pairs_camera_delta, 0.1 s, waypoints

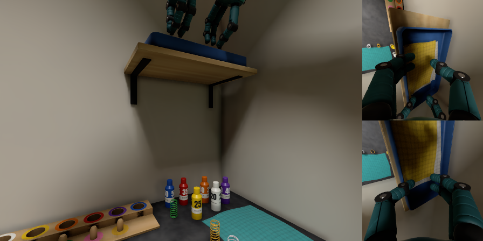R 101 -234 463, -27 82 50, -39 -57 73, 31, tips 0 -25 145, 12 23 146, -12 23 147. L -18 -234 396, -26 82 50, -39 -57 73, 30, tips 0 24 145, 12 -23 147, -12 -24 147. Base. Head 0 0. Camera 279, 0 -100 0

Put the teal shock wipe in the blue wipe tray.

R: position x=+4 y=-12 z=-6 rotation rx=+2.1 ry=+0.0 rz=+1.2 grip=+1 thumb thumb_x=+0 thumb_y=+0 thumb_z=+0 index index_x=+0 index_y=+1 index_z=+0 middle middle_x=+0 middle_y=+0 middle_z=+0 | L: position x=+4 y=-12 z=-6 rotation rx=+2.1 ry=+0.0 rz=+1.3 grip=-1 thumb thumb_x=+0 thumb_y=+0 thumb_z=+0 index index_x=+0 index_y=+0 index_z=+0 middle middle_x=+0 middle_y=-1 middle_z=+0 | base forward=+0 left=+0 turn_left=+0.0 | head pan=+0.0 tilt=+0.7
